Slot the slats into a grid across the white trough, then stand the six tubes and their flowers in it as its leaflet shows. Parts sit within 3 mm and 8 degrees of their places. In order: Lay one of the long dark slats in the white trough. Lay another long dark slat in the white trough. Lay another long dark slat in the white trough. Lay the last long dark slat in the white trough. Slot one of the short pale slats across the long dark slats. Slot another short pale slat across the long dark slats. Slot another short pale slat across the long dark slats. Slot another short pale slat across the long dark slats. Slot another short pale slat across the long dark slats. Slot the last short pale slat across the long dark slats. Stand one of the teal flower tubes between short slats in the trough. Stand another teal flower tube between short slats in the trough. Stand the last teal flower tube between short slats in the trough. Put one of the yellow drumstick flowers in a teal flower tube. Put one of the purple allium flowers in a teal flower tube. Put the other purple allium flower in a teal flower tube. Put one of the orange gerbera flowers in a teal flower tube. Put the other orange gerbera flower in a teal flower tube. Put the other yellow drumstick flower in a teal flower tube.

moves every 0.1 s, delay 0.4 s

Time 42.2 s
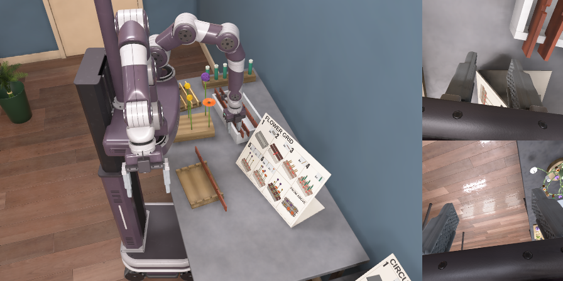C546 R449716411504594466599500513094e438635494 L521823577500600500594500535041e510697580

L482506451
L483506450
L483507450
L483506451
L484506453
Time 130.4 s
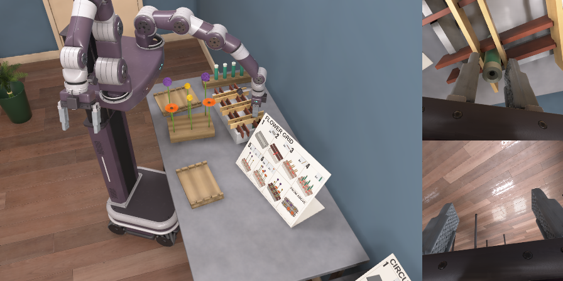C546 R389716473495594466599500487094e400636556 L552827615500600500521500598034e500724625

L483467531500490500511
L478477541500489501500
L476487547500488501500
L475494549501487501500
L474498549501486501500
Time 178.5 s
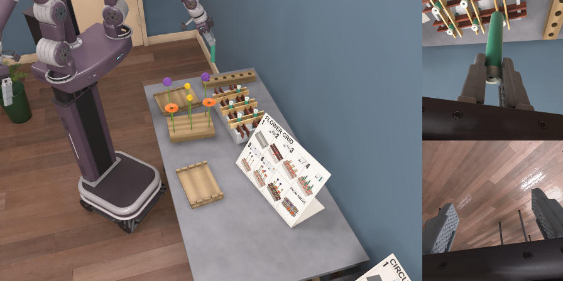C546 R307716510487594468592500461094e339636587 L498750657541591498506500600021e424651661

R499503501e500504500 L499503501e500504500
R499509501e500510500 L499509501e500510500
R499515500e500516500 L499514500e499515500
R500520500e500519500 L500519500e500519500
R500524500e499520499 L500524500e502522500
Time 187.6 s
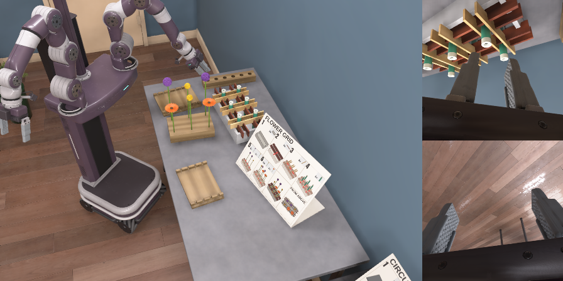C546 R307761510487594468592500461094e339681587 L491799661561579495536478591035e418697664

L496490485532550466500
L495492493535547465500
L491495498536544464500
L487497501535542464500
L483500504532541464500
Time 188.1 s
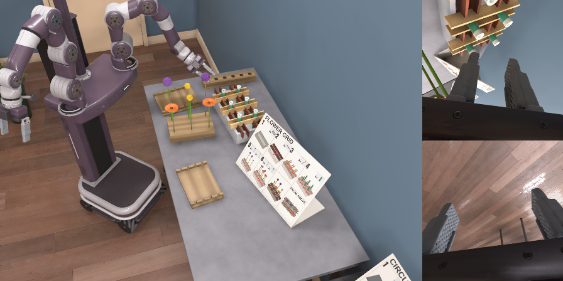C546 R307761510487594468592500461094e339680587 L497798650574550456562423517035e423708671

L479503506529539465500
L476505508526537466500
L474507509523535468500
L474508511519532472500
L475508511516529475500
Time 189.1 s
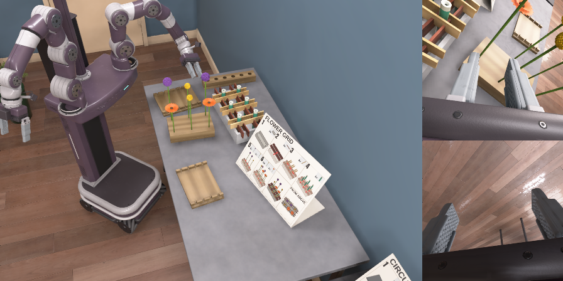C546 R307761510487594468592500461094e339680587 L477801656536546419418474449035e422718684

hold
hold
L500499500
hold
L500500499
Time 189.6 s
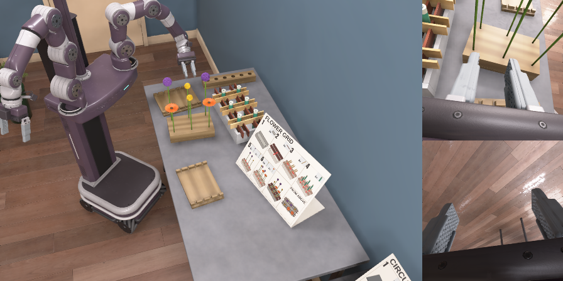C546 R307761510487594468592500461094e339680587 L469803660524550417404500473035e421720686

L499504492500502500500
L497510484500505500500
L495516475500509500500
L494520468500511500500
L494522466500511500500
L494521467500511499500
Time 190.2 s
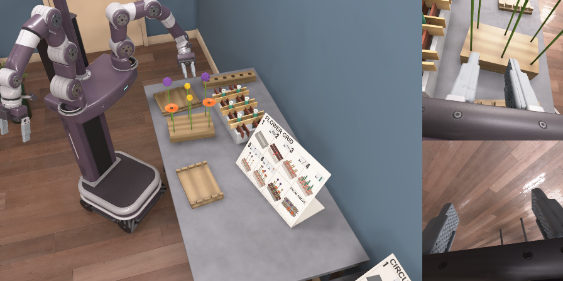C546 R307761510487594468592500461094e339680587 L469805658521550416403500475035e422720686

L495517474500509499500
L496512482500506500500
L497506490500503500500
L499501497
hold
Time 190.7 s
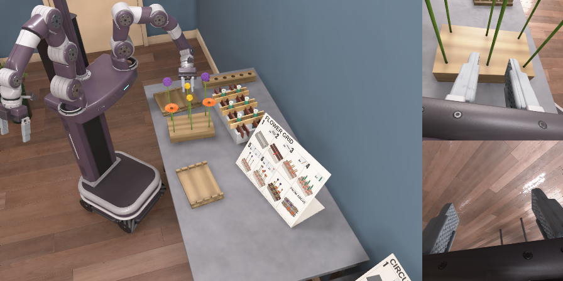C546 R307761510487594468592500461094e339680587 L466816640504550413400500496035e430728680

hold
L501502491500500500488
L503504482
L503505479
L503506479
L502505481e500506488
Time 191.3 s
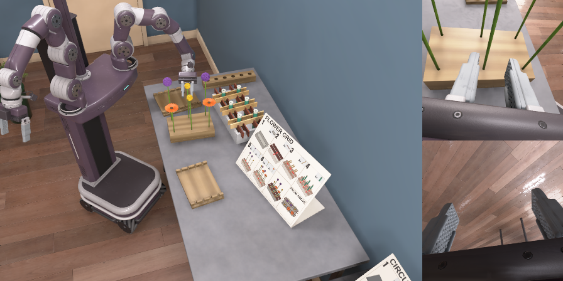C546 R307761510487594468592500461094e339680587 L465818637500550413400500500035e432730677

L501504484
L500502490
L500501495500500500500
hold
hold
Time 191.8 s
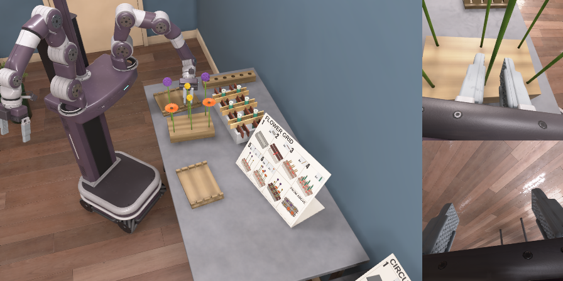C546 R307761510487594468592500461094e339681587 L467822625500550413400500500023e434733670

hold
L499499500500500500484
hold
hold
hold
L500499500
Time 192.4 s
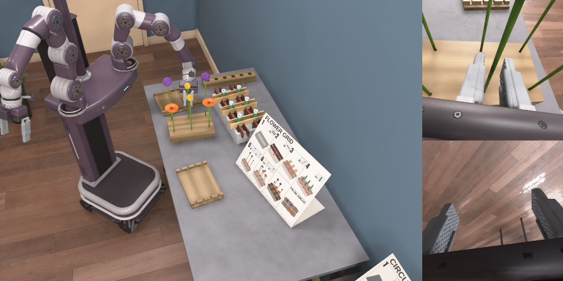C546 R307761510487594468592500461094e339681587 L467822623500550413400500500023e434734669

L500498500500500500497
L499494500
L499488500
L499483500500501500508
L499480500
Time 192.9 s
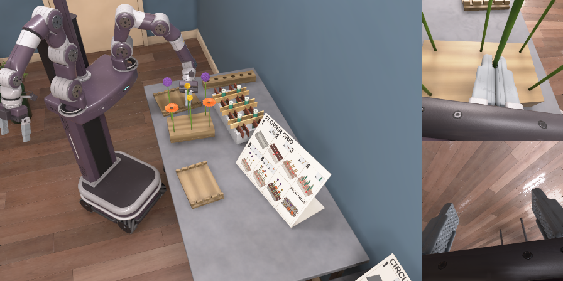C546 R307761510487594468592500461094e339681587 L467822623500550413400500500005e434734669

L499481500
L499481500
L500485500
L500493500500500501500
hold
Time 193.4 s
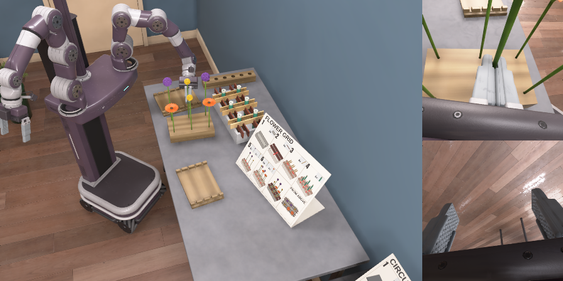C546 R307761510487594468592500461094e339681587 L467814623500550414400501501005e431728669

hold
hold
hold
L506495508500496500500
L514489516500491500500
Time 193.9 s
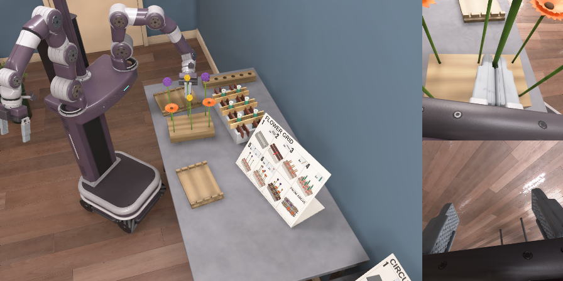C546 R307761510487594468592500461094e339681587 L467810623499550414400500501005e429724669

L522483522500487500500
L530479526500484499500
L536477526500483500500
L539475524500482500500
L543474519501483500500
L546474513501485500500
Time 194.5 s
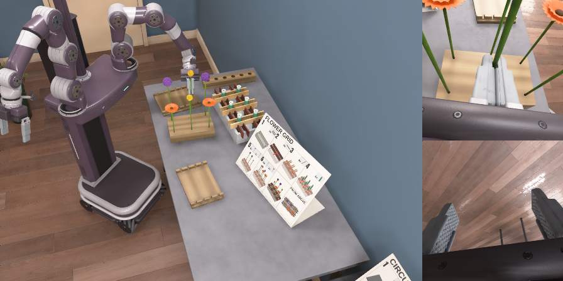C546 R307761510487594468592500461094e339681587 L474804631513550414401500485005e426720673

L548476503501488499500
L549478496500489499500
L549483488500491499500
L548488483500492499500
L548494480500493500500
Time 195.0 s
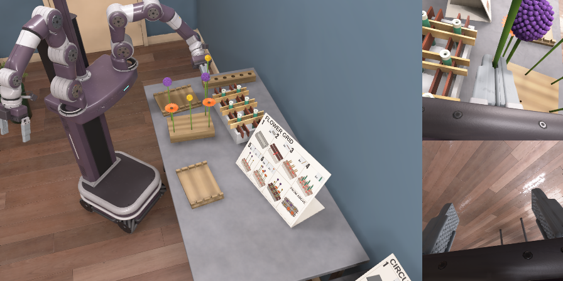C546 R307761510487594468592500461094e339681587 L497790641537550422410500457005e427715673

L548499479501493499500
L548503479501493499500
L545505481500493499500
L535505485500495499500
L524504488500497499500
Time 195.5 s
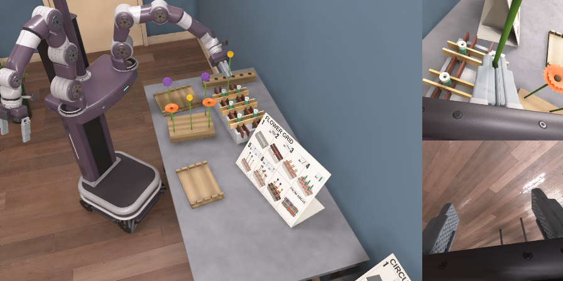C546 R307761510487594468592500461094e339681587 L522784634547551428416499445005e436718669

L512501493
L503499497500499499500
hold
hold
hold
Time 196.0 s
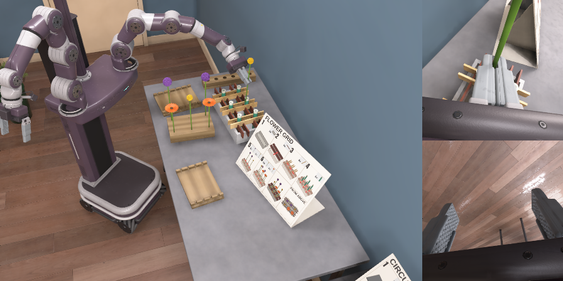C546 R307761510487594468592500461094e339681587 L543786625553551433422500438005e449728663

hold
L509501492
L519502484
L522503480
L520503481
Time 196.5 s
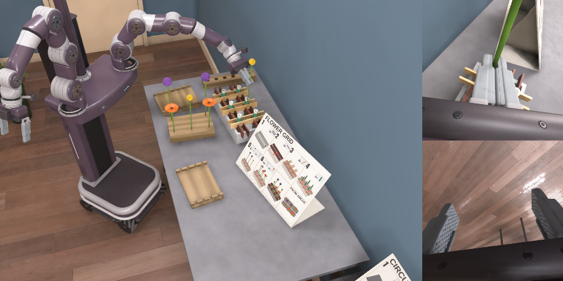C546 R307761510487594468592500461094e339681587 L544786624554550433422501437005e449729663

L514504487499499499500
L507505493
L502507497
L500511499
L499514500
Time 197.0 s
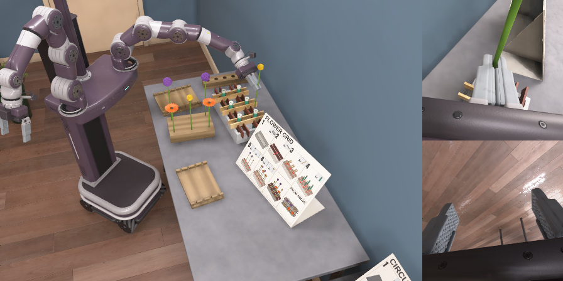C546 R307761510487594468592500461094e339681587 L554789615554550433422500437005e457738658

L499519501
L499527501500500501500
L499534500
L499535500
L498531501
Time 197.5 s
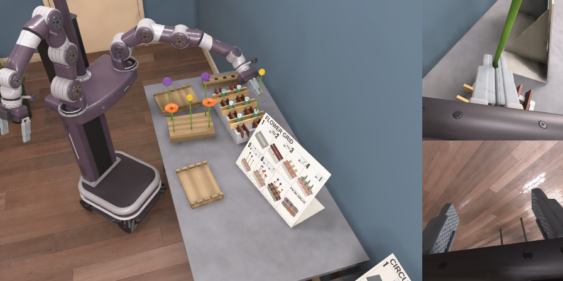C546 R307761510487594468592500461094e339681587 L555796614555550433422500437005e458744658

L498524501
L499516500
L499507500
hold
L499502500501500501500
